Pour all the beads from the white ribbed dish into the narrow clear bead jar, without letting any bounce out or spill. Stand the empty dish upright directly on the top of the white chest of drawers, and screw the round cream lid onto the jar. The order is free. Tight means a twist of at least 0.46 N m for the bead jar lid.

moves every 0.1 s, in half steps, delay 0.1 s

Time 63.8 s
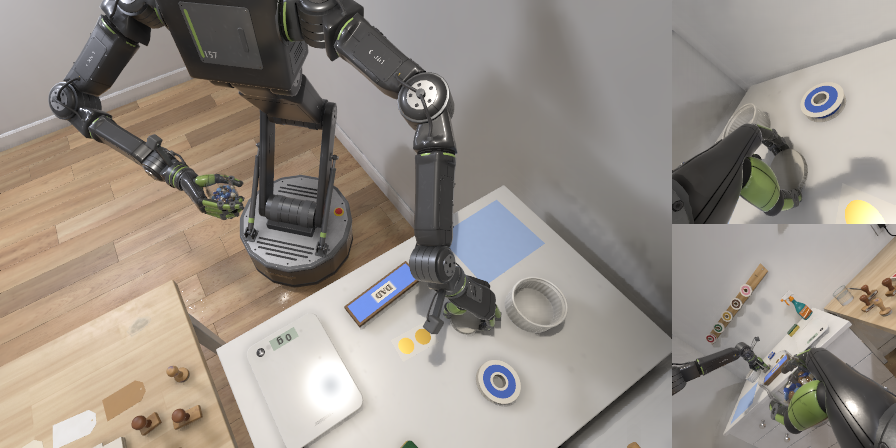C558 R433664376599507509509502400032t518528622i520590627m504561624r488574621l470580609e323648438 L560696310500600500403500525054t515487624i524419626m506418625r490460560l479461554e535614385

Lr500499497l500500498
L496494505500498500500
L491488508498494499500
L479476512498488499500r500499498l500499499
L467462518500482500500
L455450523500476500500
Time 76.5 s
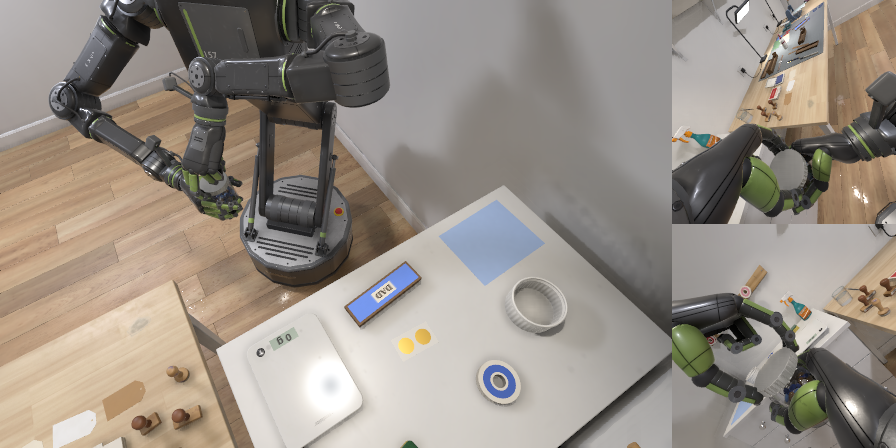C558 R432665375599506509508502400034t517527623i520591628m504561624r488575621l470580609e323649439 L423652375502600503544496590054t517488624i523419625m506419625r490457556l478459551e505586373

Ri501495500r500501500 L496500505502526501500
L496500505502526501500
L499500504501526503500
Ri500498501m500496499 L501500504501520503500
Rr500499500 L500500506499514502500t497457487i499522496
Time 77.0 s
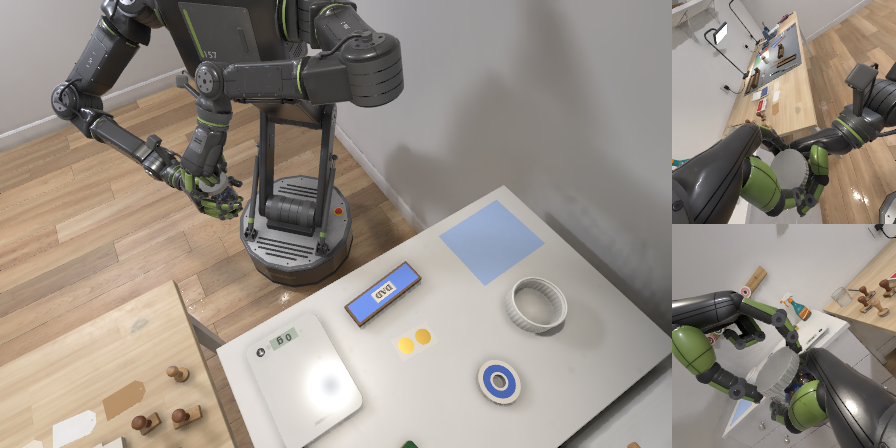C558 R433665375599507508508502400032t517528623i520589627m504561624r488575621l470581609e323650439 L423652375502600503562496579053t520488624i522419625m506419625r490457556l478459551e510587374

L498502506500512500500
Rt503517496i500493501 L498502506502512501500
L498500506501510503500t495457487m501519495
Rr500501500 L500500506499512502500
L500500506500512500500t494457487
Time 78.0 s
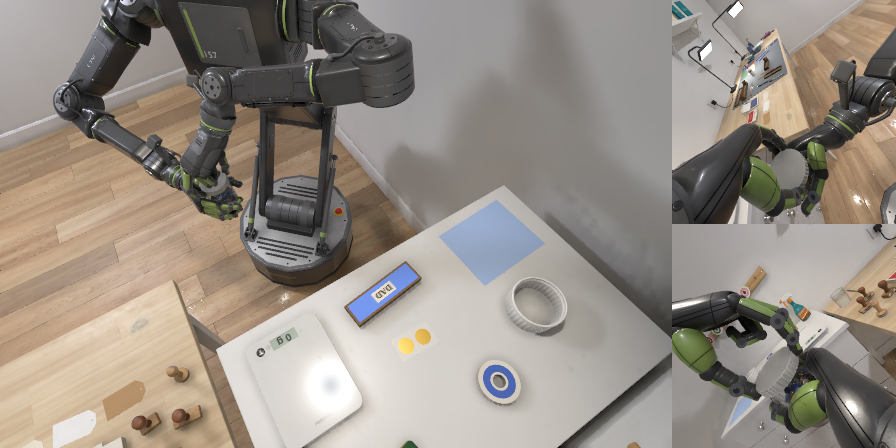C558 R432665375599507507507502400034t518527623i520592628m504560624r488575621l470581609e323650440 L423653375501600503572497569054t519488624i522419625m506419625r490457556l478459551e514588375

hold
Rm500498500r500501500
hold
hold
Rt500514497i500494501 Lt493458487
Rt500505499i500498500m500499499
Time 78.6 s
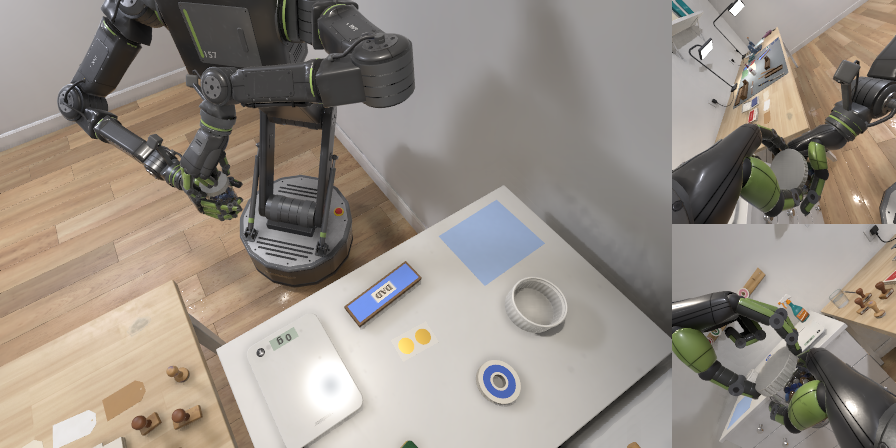C558 R432665375600507506506502400034t518527623i520593628m504560625r488575621l470580609e324652442 L423653375501600503570497571054t517488624i523419625m506419625r490457556l478459551e513588375

Rt500499500i500501500m500501500l500501500
Rt500497500i500503500m500503500r500503500l500503500
Rt500496500i500503500m500505500r500505500l500504500 L499498502
Rt498479501i501504499m500525500r500517500l501515498
Rt498469500i502506498m501539499r500519500l501519495 Lt507458489i498519497m500522495
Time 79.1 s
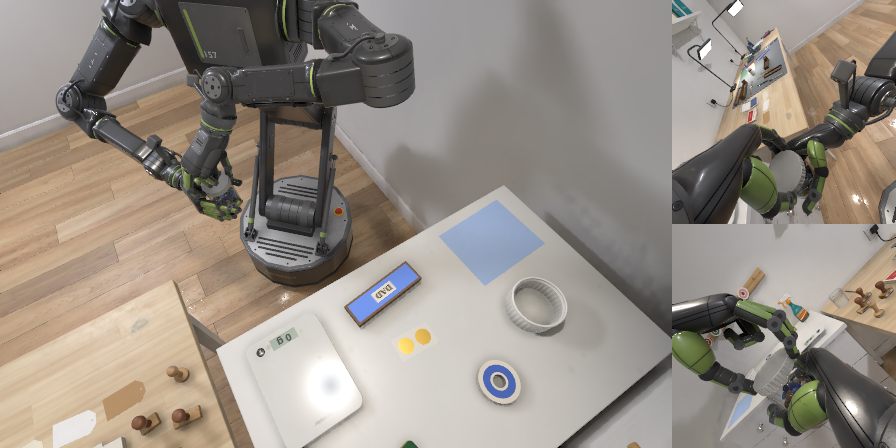C558 R432665375600507506506502400046t518521623i519598626m504566625r488579621l470584609e323651441 L423653375502600504571496570053t504487623i524421625m508418626r490457556l478459551e513588375

Rt497473500i502507498m500529501r500516500l502513495
Rt498487499i502506498m500516499r500510500 Lt514459489m498522494
Rt499498500i501506498m500503500r500506500
R501498503 Lt514458489
R493498502i500501500
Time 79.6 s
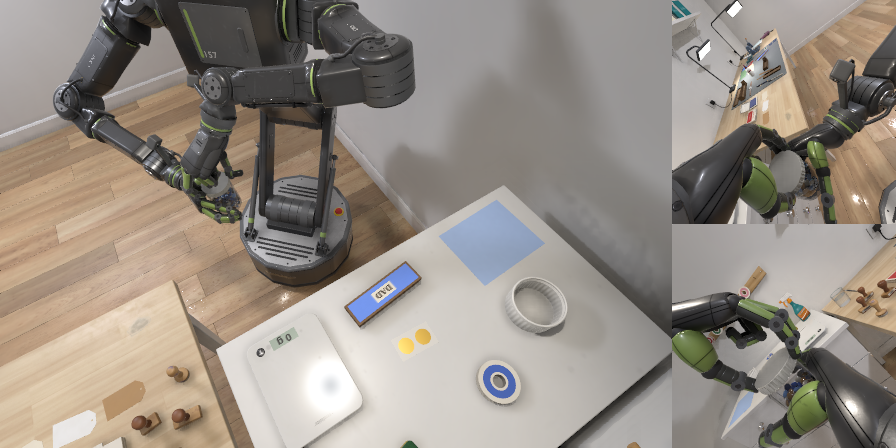C558 R432665375599507507507502400096t515492624i522608623m504601625r488601622l472598606e323650440 L423653375502600504572496570053t507488623i524421625m508418626r490457556l478459551e513588375

R481496500i500498501
R463496498l500504498 L510498495498498499500
R444494496l500503498 L521498486498494499500t508457487i497521496
R432494496i499499500 L541500471500486500500
R425492496 L561500455500480500500
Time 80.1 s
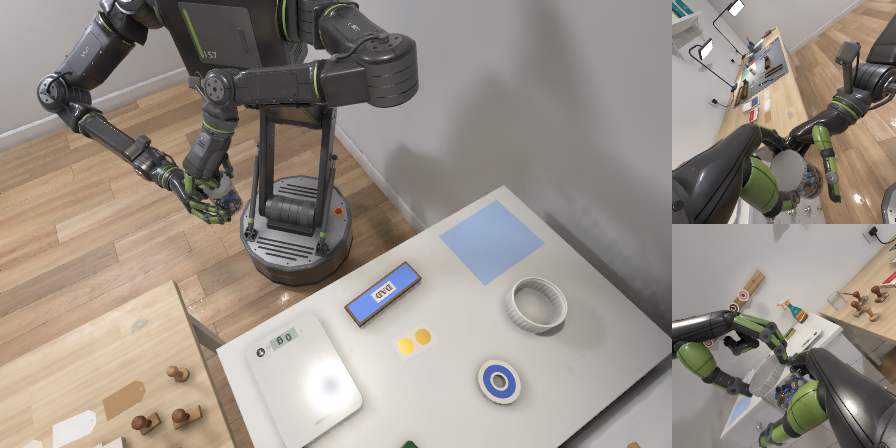C558 R423664375599507507507502400096t515492624i522607624m504601625r488602622l473599605e316637439 L426653372502600503569497572054t513488624i524420626m507418626r490457556l478459551e518589377

R430492496 L579502440497476501500
R438494496i500502499 L592502432497472501500
R454496498i500501500 L598504427500468500500
R471496499i501499500 L598504427500468500500e557510544
R487496500 L598504427498470499500
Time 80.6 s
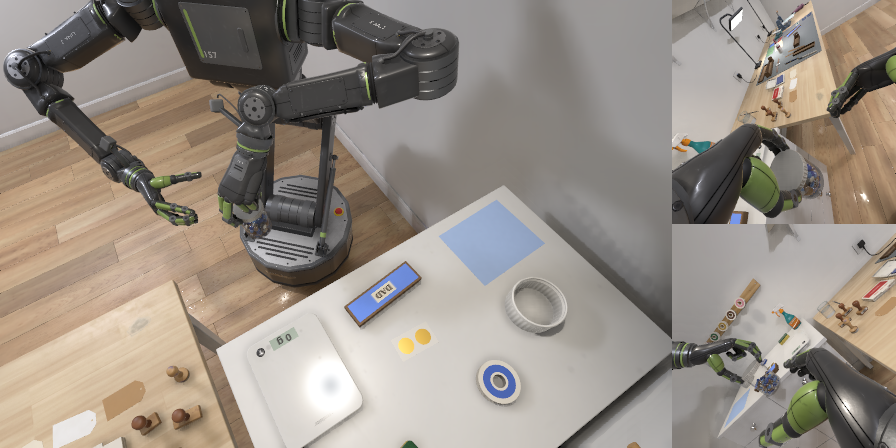C558 R406663373599507507507502400094t515493624i521602625m504601625r488602622l473598606e310626441 L449655354500600503548497588054t514488624i524420626m507418626r490457556l478459551e537594388

R496498501i500499500 L597502425498470499500
L597502425498468499500t506457487
L596502426498468499500
L596502426499470497500
L596502426497470497500
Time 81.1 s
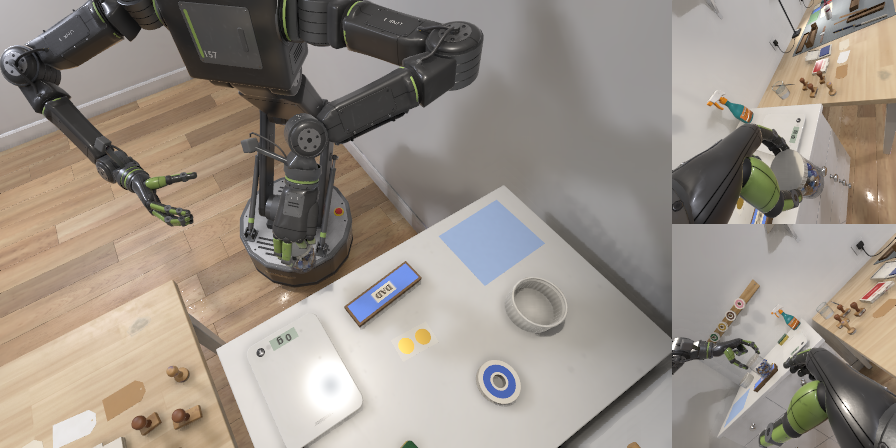C558 R405663373599507508508502400093t515493624i521601625m504601625r488602622l473598606e310625441 L476656333499600502521498598054t516488624i524420626m507419625r490457556l478459551e546598397

L596502426496468499500e504500506
L596502426498468499500e500500500
L596500426498470499500e492498491
L596502426496470499500
L594502426496470499500
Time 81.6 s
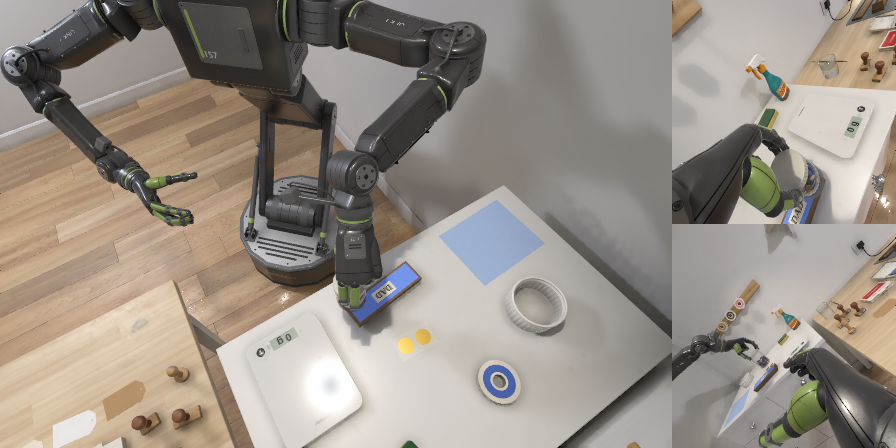C558 R405663373599507508508502400093t515493624i521601625m504601625r488602622l473598606e310625441 L503658311499600501492499600054t516488624i524420626m507419625r490457556l478459551e546598396

L591504429499470497500
L583506435499472497500
L571512444496476499500
R499498504 L557520456496482499500
L545526464498486499500
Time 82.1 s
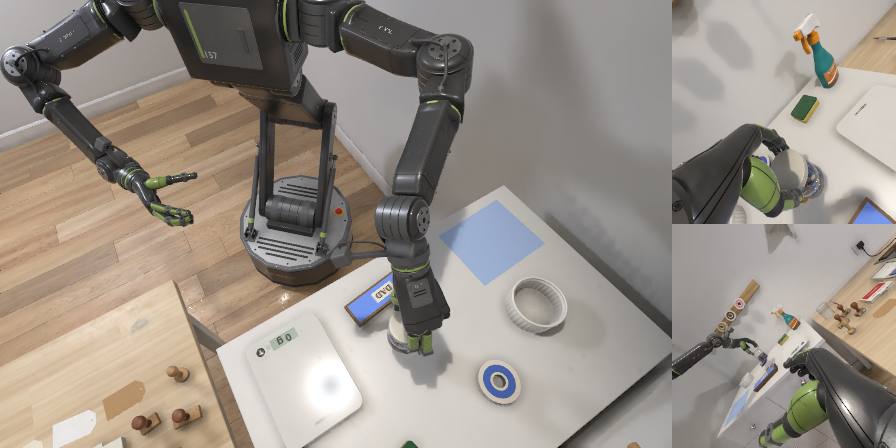C558 R405663373599507508507502400093t515493624i521601625m504601625r488602622l473598606e310625441 L527662293500600500466500594054t516488624i524420626m507419625r490457556l478459551e539601388

L535530470498490499500
L529534476499492497500
L523530480499494497500
L518524483498494499500
L512516489
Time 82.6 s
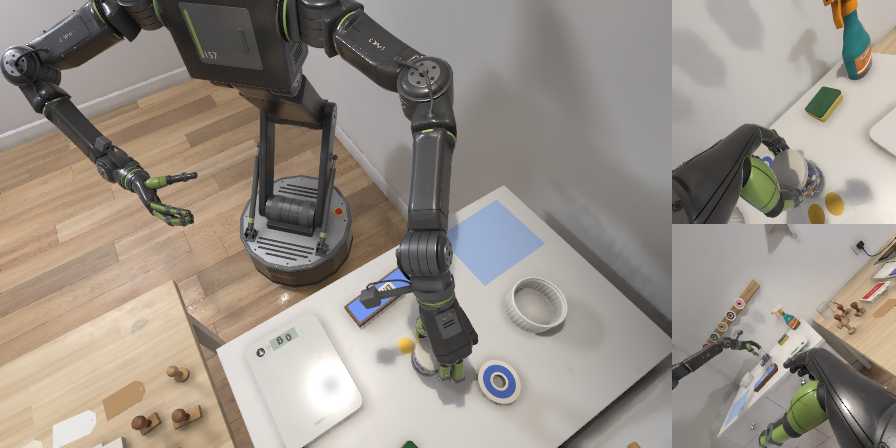C558 R405663373599507508507502400093t515493624i521601625m504601625r488602622l473598606e310625441 L536671285500600500458500591054t516488624i524420626m507419625r490457556l478459551e531607382

L508508494500498500500t503457487
L504500499
L499496502498498499500
hold
hold
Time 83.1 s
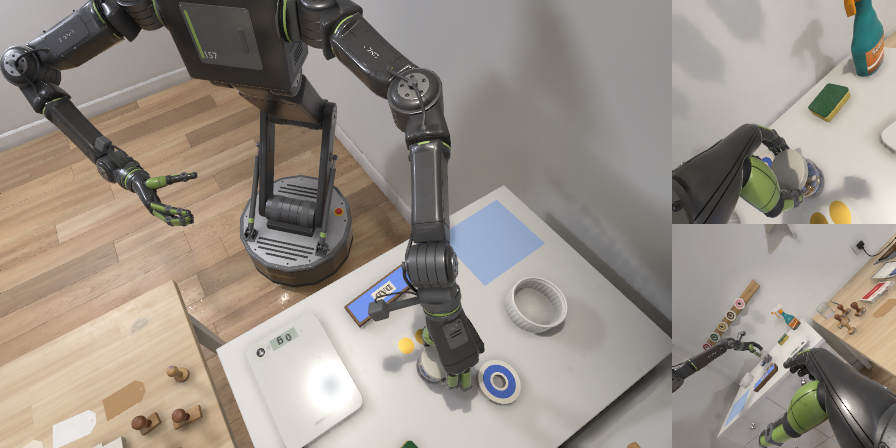C558 R405663373599507508508502400093t515493624i521601625m504601625r488602622l473598606e310625441 L538674284500600500456500590054t516488624i524420626m507419625r490457556l478459551e529608381

L499496504
hold
hold
L496494505
hold
hold
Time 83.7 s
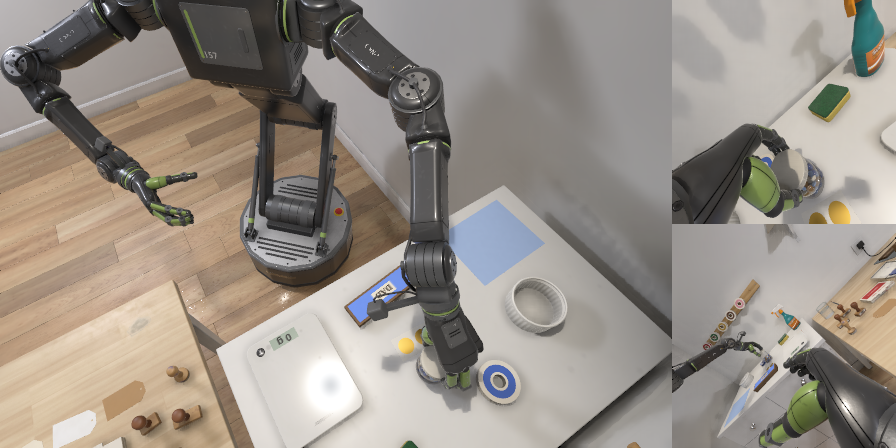C558 R405663373599507508508502400093t515493624i521601625m504601625r488602622l473598606e310625441 L538674284500600500456500590054t516488624i524420626m507419625r490457556l478459551e529608381

hold
L499498504
L499500504
L499504504t502457488
L497504501
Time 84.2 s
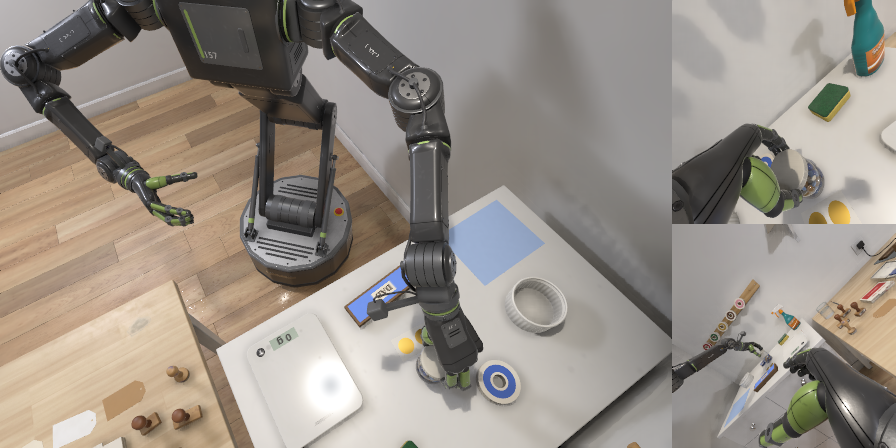C558 R405663373599507508508502400093t515493624i521601625m504601625r488602622l473598606e310625441 L538675284500600500456500590054t516488624i524420626m507419625r490457556l478459551e529608381

L497504503
L497504503
L499506504
L499496504
L497494503
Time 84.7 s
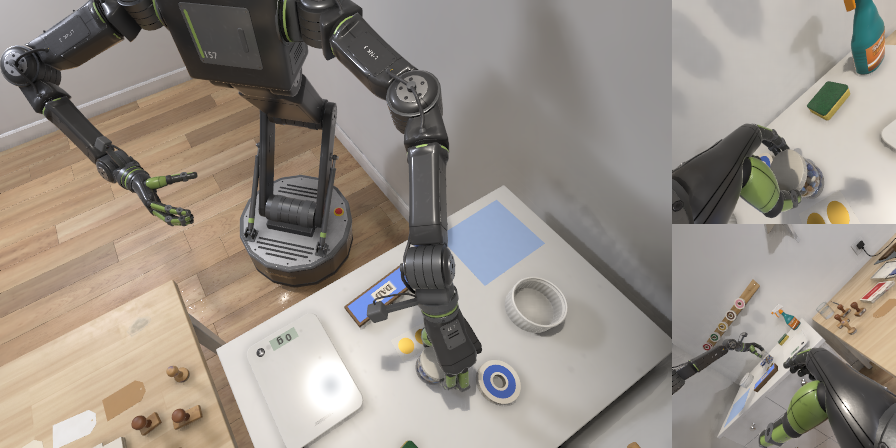C558 R405663373599507508508502400093t515493624i521601625m504601625r488602622l473598606e310625441 L538676284500600499456501590054t514488624i524420626m507419625r490457556l478459551e529609381

hold
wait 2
Lt505457487
Lt505458489i498520496m499520495
L499496504t502479497i499510499m500510498
Lt499500500i500499500m501500500
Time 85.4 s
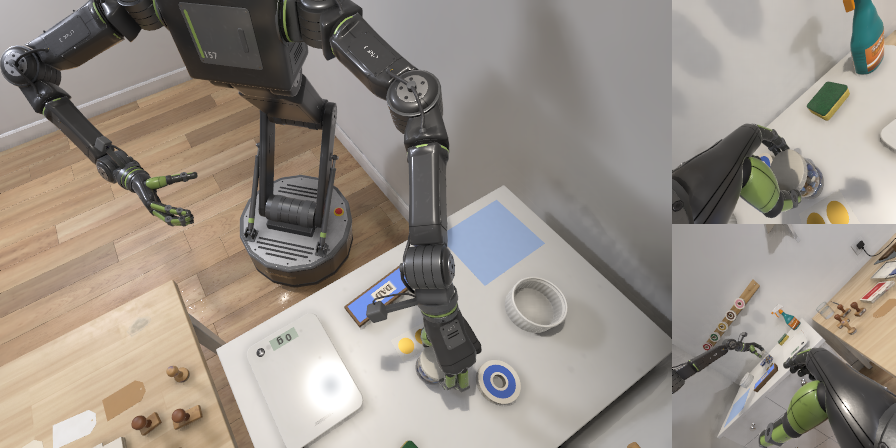C558 R405663373599507508508502400093t515493624i521601625m504601625r488602622l473598606e310625441 L538676284500600500456500590054t514488624i524420626m506419626r490457556l478459551e529609381

Lt500502500i500498500m500498500
Lt500504500i500496500m500496500
Lt501511499i500489500m500489500r500501502l500501501
Lt501516499i500483499m500482499r501503504l500501503
Lt501510500i500490500m500490500r500502506l501503504
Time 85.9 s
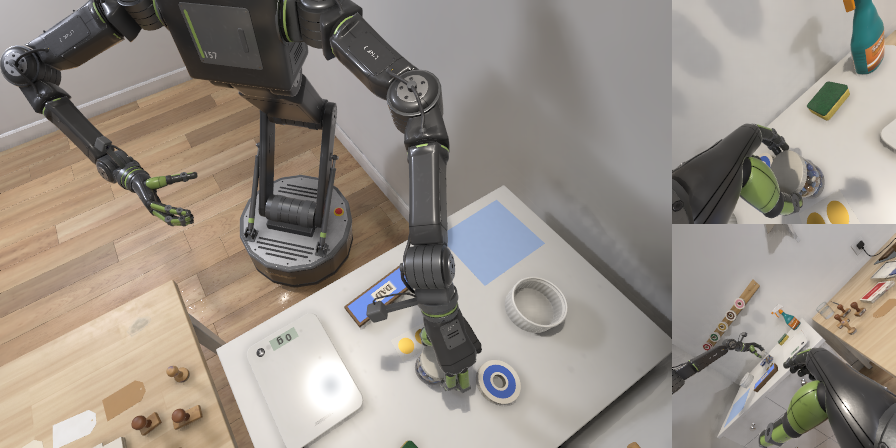C558 R405663373599507508508502400093t515493624i521601625m504601625r488602622l473598606e310625441 L538676284500600499456500590072t514497624i524411626m507410626r490458557l478459552e529609381

Lt501503501m499498500r500501504l501501505
Lt500498501
Lr500500502l500500502
Lr500500502l500500502
Lt500499500r500500502
Lr500500502l501500502
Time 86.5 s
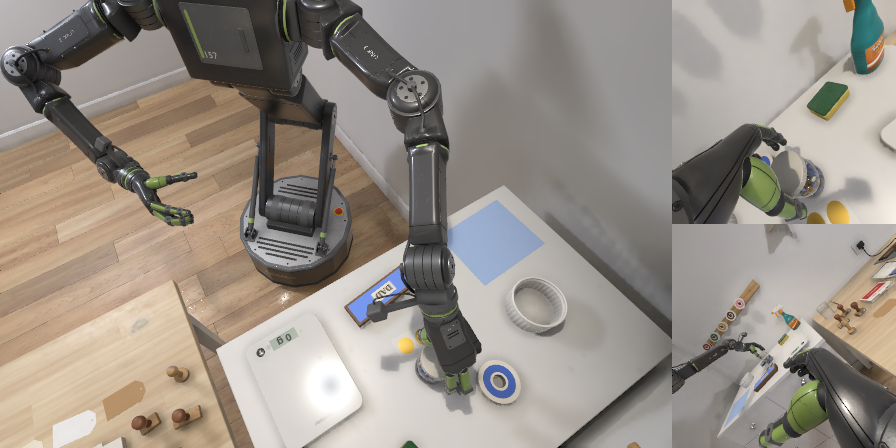C558 R405663373599507508508502400093t515493624i521601625m504601625r488602622l473598606e310625441 L538676284500600500456500590083t515502625i524404626m506404626r490460565l478461559e529609381

Lr500500502
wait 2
L499492504
L499484504
L498470506
L496458511
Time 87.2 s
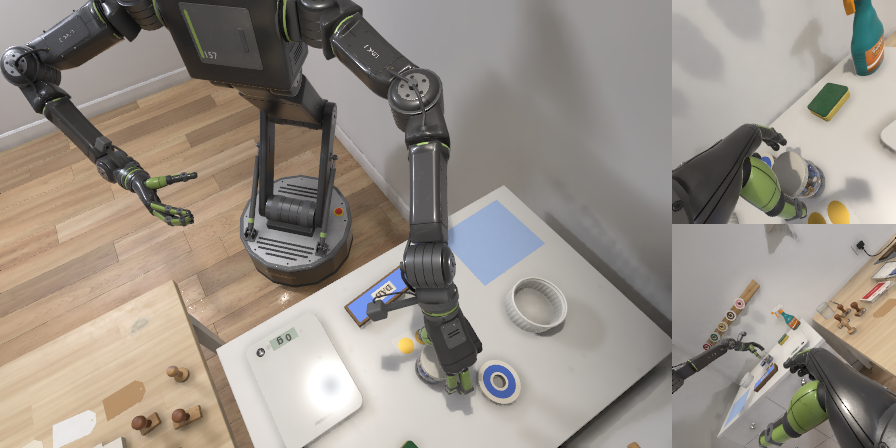C558 R405663373599507508508502400093t515493624i521601625m504601625r488602622l473598606e310625441 L538673284500600500456500590083t515502625i524404626m506404626r490460566l479461560e530608381

L491444522
L486436537
L480438548
L477446551
L479460544
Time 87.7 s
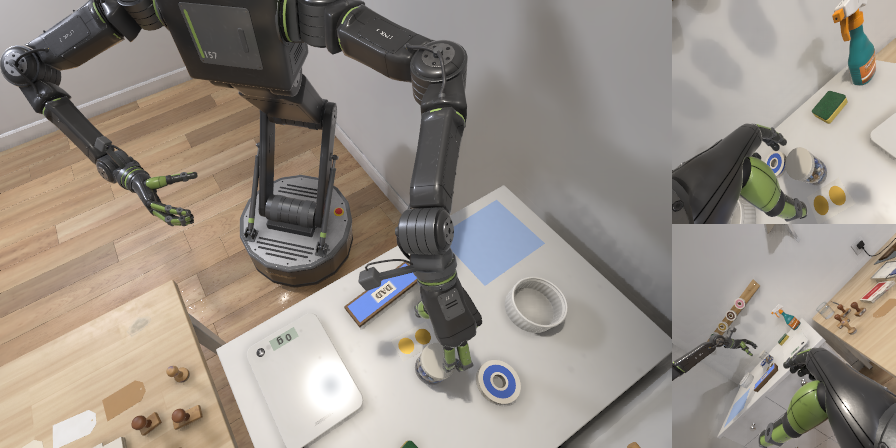C558 R405663373599507508508502400093t515493624i521601625m504601625r488602622l473598606e310625441 L534658293500600499457501590083t515502625i524404626m506404626r490460566l479461560e541599390

L486474531
L492486518
hold
L499496504
hold
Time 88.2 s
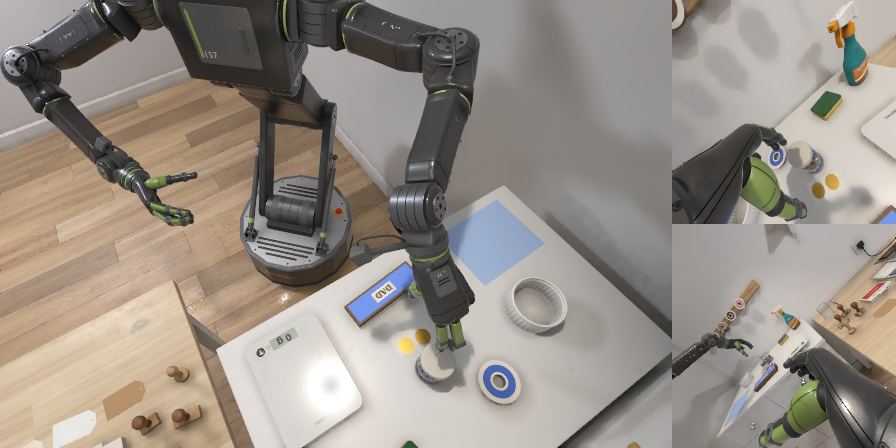C558 R405663373599507508508502400093t515493624i521601625m504601625r488602622l473598606e310625441 L532655298500600500457500590083t515502625i524404626m506404626r490460566l479461560e543598393

hold
hold
hold
hold
hold
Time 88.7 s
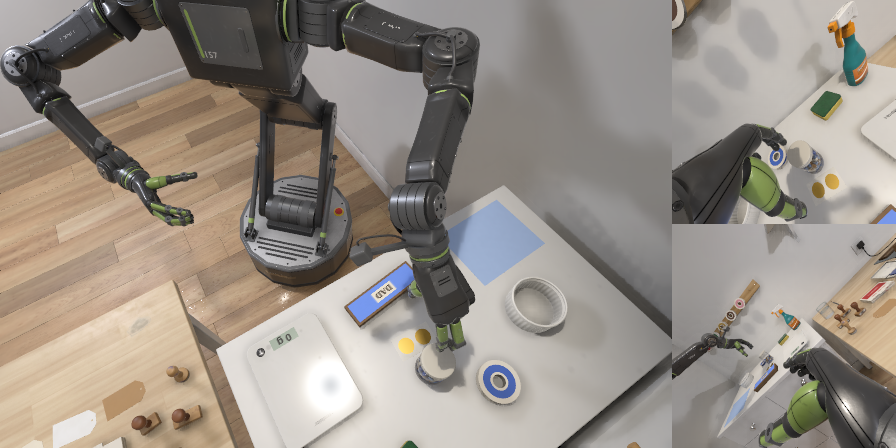C558 R405663373599507508508502400093t515493624i521601625m504601625r488602622l473598606e310625441 L532655298500600500457500590083t515502625i524404626m506404626r490460566l479461560e543598393

hold
hold
hold
hold
hold
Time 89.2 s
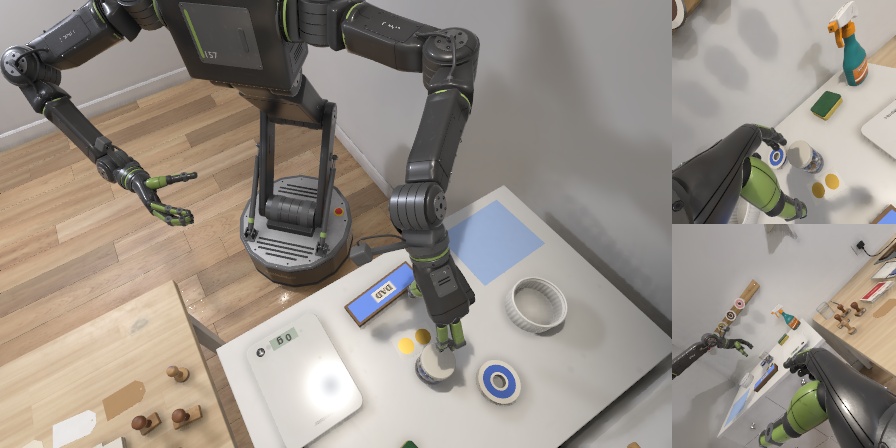C558 R405663373599507508508502400093t515493624i521601625m504601625r488602622l473598606e310625441 L532655298500600500457500590083t515502625i524404626m506404626r490460566l479461560e543598393

done
